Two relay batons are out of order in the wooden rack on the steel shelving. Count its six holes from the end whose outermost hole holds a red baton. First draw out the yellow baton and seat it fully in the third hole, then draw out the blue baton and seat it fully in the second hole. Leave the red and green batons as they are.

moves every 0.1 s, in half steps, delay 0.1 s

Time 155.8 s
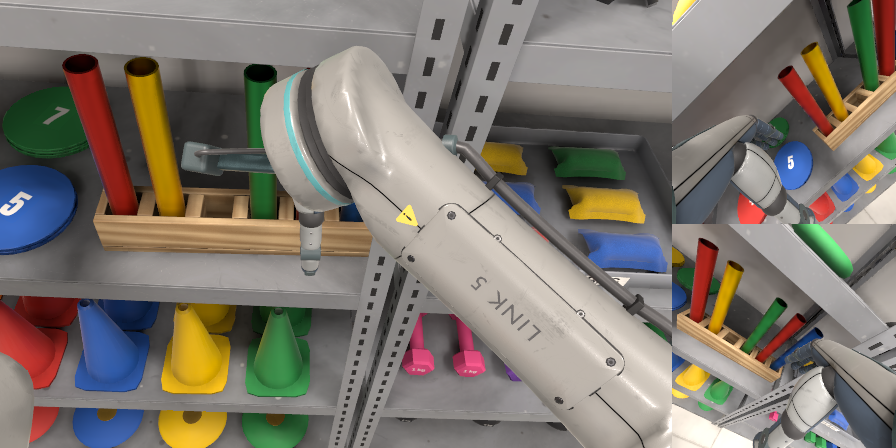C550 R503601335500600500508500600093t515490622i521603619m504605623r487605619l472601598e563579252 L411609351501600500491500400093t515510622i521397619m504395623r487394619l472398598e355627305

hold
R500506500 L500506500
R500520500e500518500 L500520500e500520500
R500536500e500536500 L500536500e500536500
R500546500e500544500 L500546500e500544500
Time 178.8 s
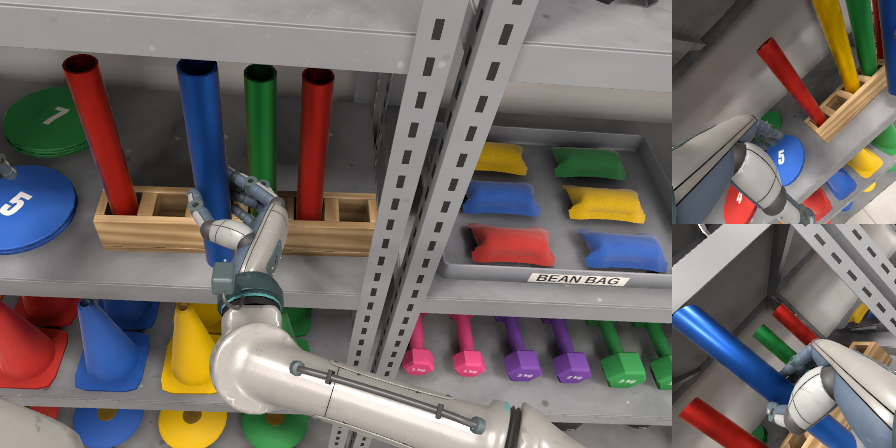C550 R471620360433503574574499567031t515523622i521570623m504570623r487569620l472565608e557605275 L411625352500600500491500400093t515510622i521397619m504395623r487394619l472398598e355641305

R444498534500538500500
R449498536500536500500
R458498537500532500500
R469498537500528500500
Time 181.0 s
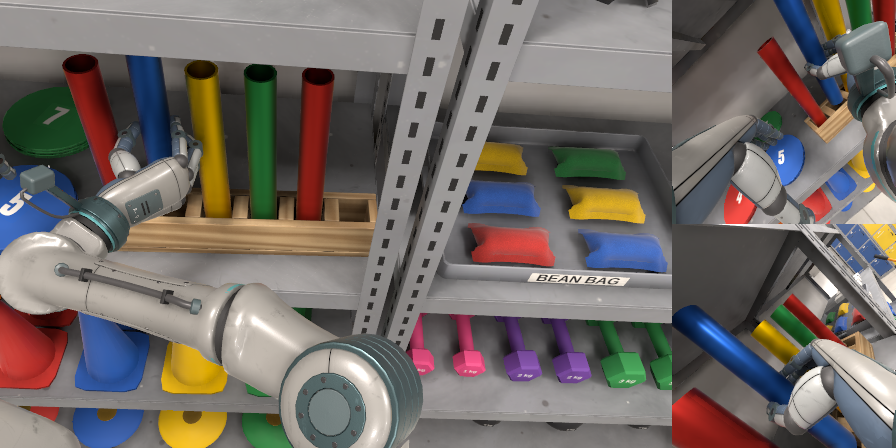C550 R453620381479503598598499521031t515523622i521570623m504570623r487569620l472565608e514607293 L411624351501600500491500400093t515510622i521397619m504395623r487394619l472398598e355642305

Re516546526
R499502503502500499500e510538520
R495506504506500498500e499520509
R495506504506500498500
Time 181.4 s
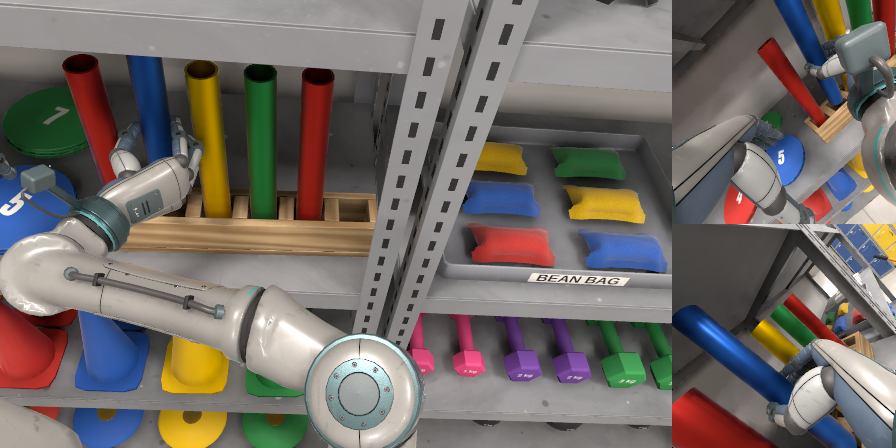C550 R453620381479503598598498521031t515523622i521570623m504570623r487569620l472565608e516614297 L411625351501600500491500400093t515510622i521397619m504395623r487394619l472398598e355642305

R499508503
R500508500
R500510500
R500512500
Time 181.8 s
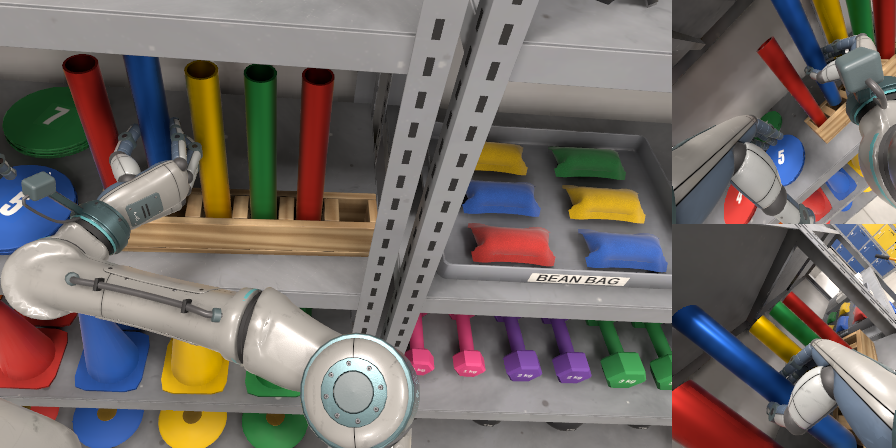C550 R453622381479501598598497521031t515523622i521570623m504570623r487569620l472565608e515615297 L411625351501600500491500400093t515510622i521397619m504395623r487394619l472398598e355642305

R500512500
R500514500
R500516500
R500512500
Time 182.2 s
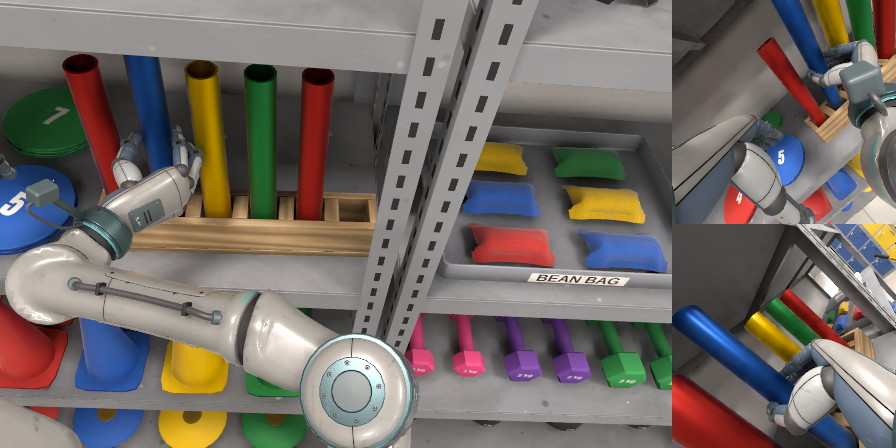C550 R453625381479501598598497521031t515523622i521570623m504570623r487569620l472565608e515616298 L411625351501600500491500400093t515510622i521397619m504395623r487394619l472398598e355642305

R500506500
hold
hold
R499516498
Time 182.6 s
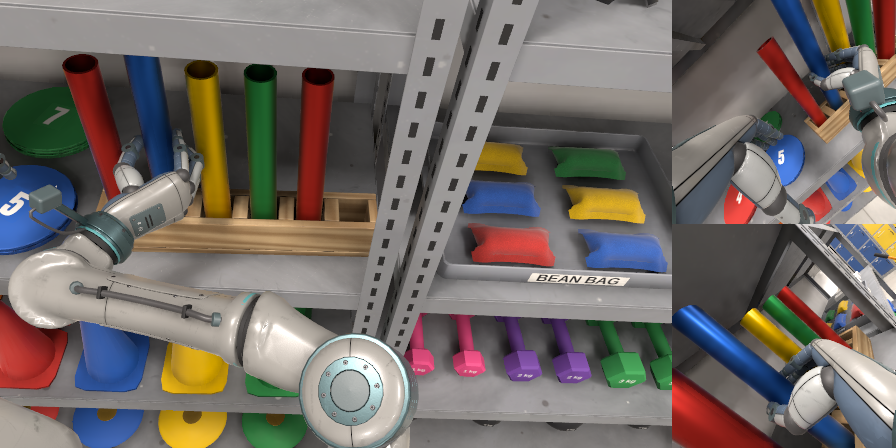C550 R453626381479501598598497521031t515523622i521570623m504570623r487569620l472565608e515616298 L411625351501600500491500400093t515510622i521397619m504395623r487394619l472398598e355642305

R497532499
R498542501
R498544501
R500538500
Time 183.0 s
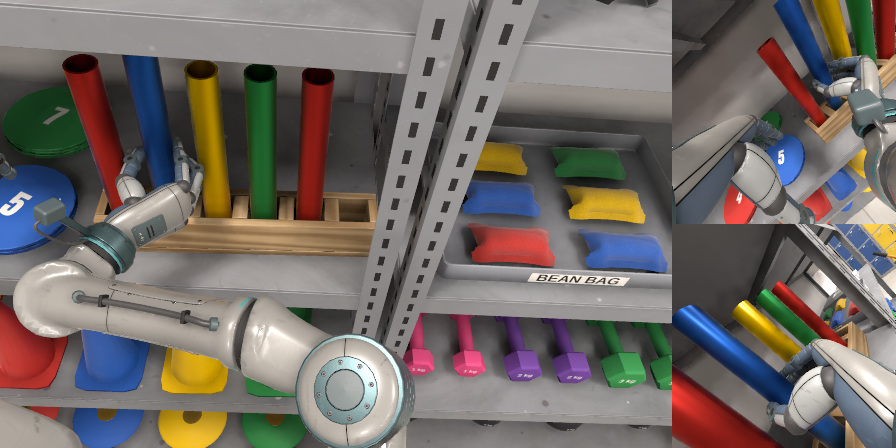C550 R452633381479501598598497521031t515523622i521570623m504570623r487569620l472565608e514619299 L411625351501600500491500400093t515510622i521397619m504395623r487394619l472398598e355642305

R502528499t499512497i501493499m499497499r501497499l501500500
R500514500t500504499i500498500m500499500r500499500l501500500
Rt500499500i500501500m500501500r500501500l500501500
Rt500497500i499503500m501503500r500503500l500502500
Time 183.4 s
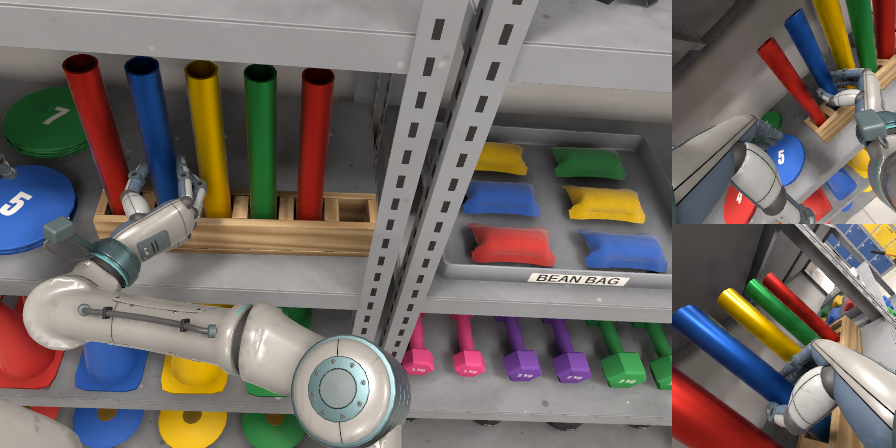C550 R452638381479500598598497521033t515522622i521570624m504570623r487569620l473565608e514620299 L411624351501600500491500400093t515510622i521397619m504395623r487394619l472398598e355642305

Rt499495500i499507500m500505500r500505500l499506500
Rt499493499i500511499m500508499r500508500l500512499
Rt500497499i500507499m500505499l500511499
Ri500501499l500508499
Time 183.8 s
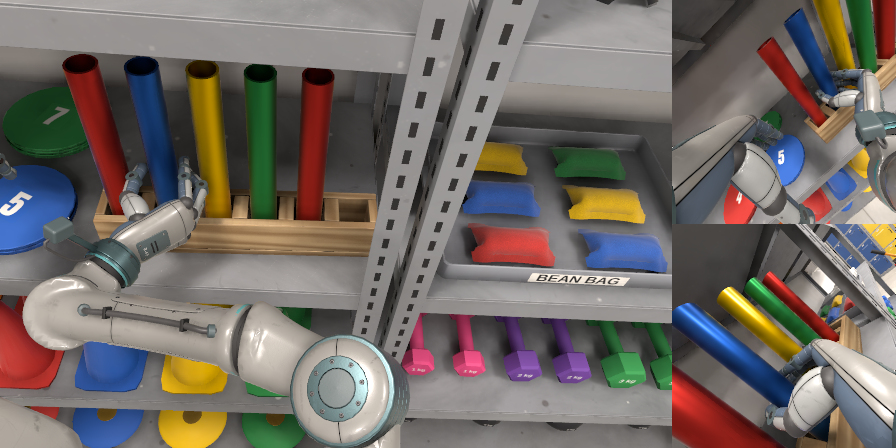C550 R452638381479501598598497521046t515517622i521578624m504576623r487576620l473573608e514620299 L411625351501600500491500400093t515510622i521397619m504395623r487394619l472398598e355642305

Rt500502500i500498500
hold
hold
Ri500499500
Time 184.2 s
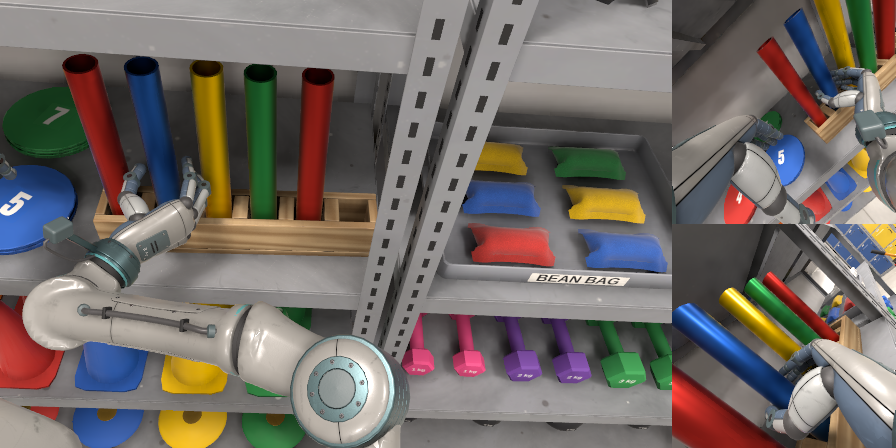C550 R452638381479501598598497521044t515518622i521577623m504577622r487578620l473579607e514620299 L411625351501600500491500400093t515510622i521397619m504395623r487394619l472398598e355642305

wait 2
R503500486
R508500471
R511498460
R511498451t500494500i500506500m500506501r500506500l500506499e520478490
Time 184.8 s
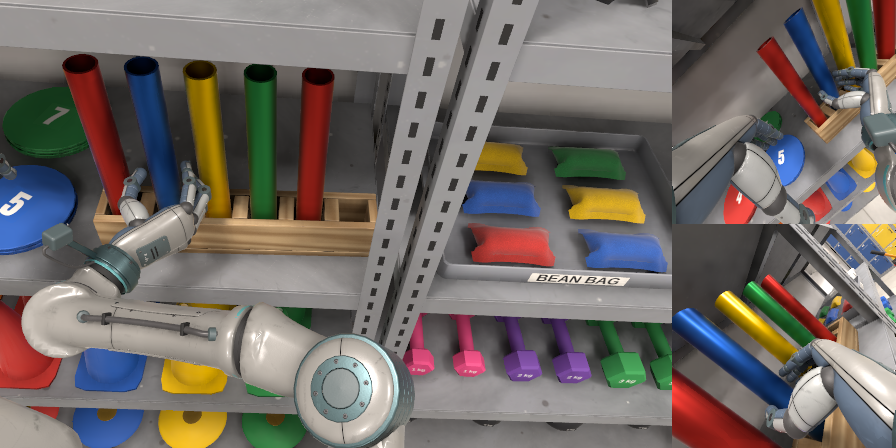C550 R454638377479501598598497521044t515518622i521577623m504577622r487578620l473579607e516617298 L411625351501600500491500400093t515510622i521397619m504395623r487394619l472398598e355642305

R515500437t500492500i500508500m500508501r500508500l500508498e520468486
R519500426
R521500424m500503500
R520500433
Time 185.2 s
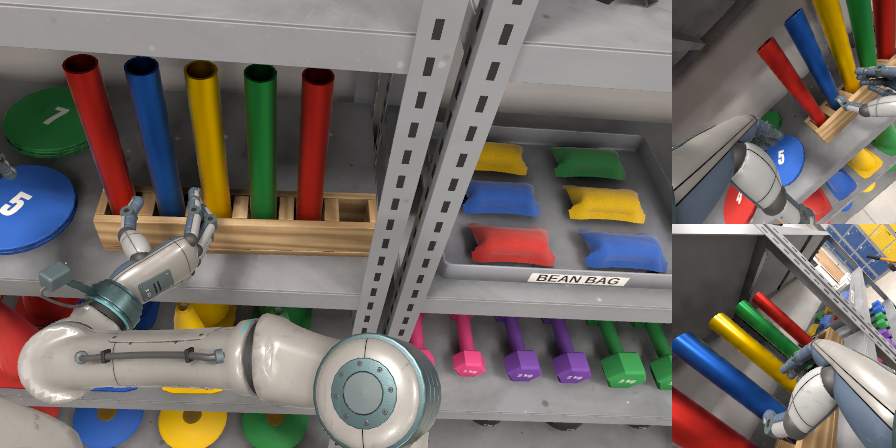C550 R457638363479501598598497521059t515511622i521584623m504585623r487585620l473586605e520608294 L411625351501600500491500400093t515510622i521397619m504395623r487394619l472398598e355642305

R515500449
R509500467
R504500483
R502500495
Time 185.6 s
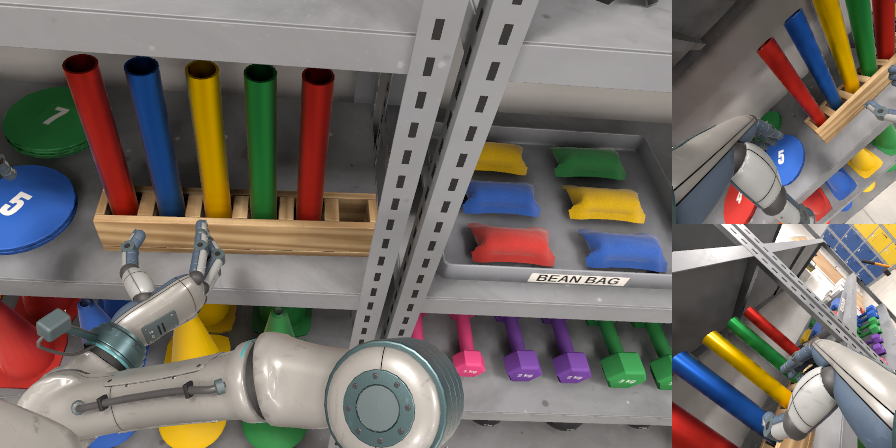C550 R460638353479501598598497521060t515510622i521585623m504585623r487586620l473586605e520604291 L411625351501600500491500400093t515510622i521397619m504395623r487394619l472398598e355642305

hold
hold
hold
hold
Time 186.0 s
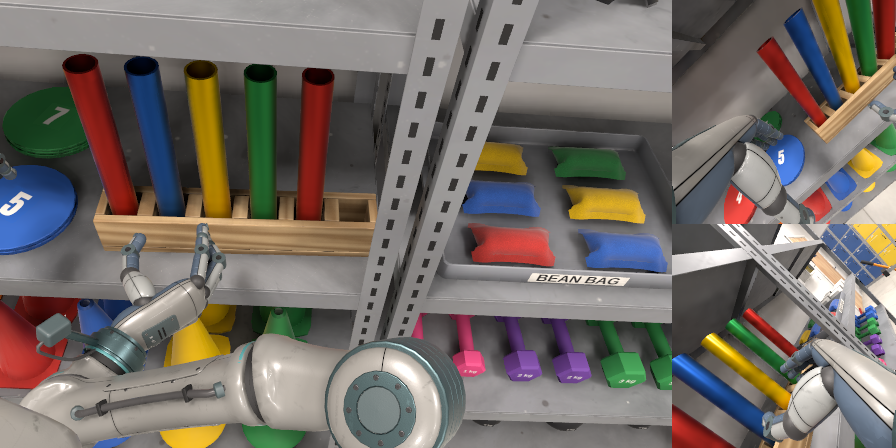C550 R461638352479501598598497521060t515510622i521585623m504585623r487586620l473586605e520603291 L411625351501600500491500400093t515510622i521397619m504395623r487394619l472398598e355641305

hold
hold
hold
hold
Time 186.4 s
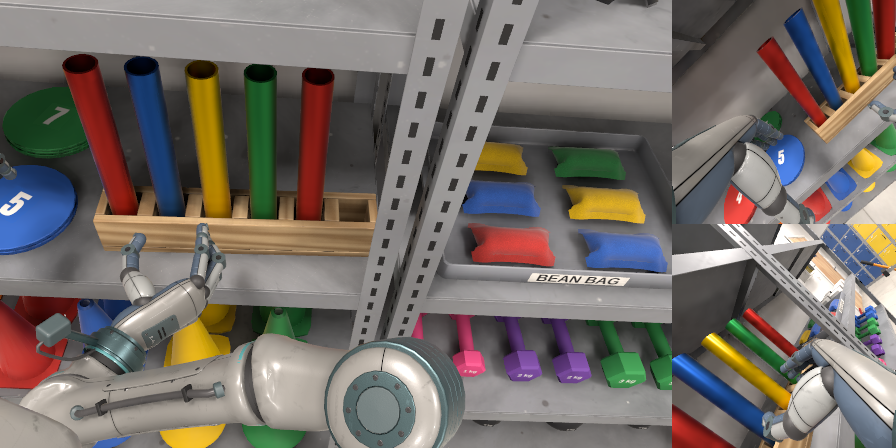C550 R461638352479501598598497521060t515510622i521585623m504585623r487586620l473586605e520603291 L411625351501600500491500400093t515510622i521397619m504395623r487394619l472398598e355641305

hold
hold
hold
hold
